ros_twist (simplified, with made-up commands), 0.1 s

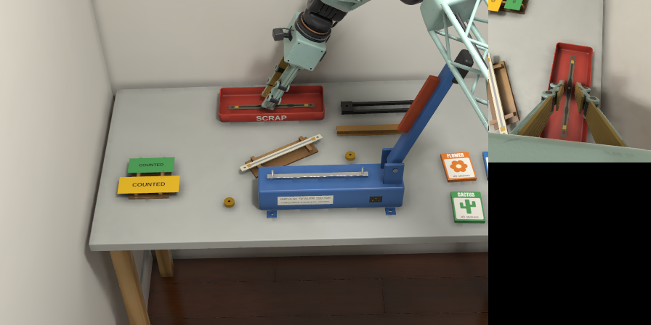R 579 -881 42, 44 -1 -90, -1 -100 0, 30. Base. Camera 553 740 1486, 5 -69 -72, -100 -1 -5

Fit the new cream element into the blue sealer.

twist: {linear: {x: 0.000, y: 0.001, z: 0.075}, angular: {x: 0.00, y: 0.00, z: 0.00}}
gripper: {position: 0.030}
cmd_vel: {linear: {x: 0.000, y: 0.000}, angular: {z: 0.00}}
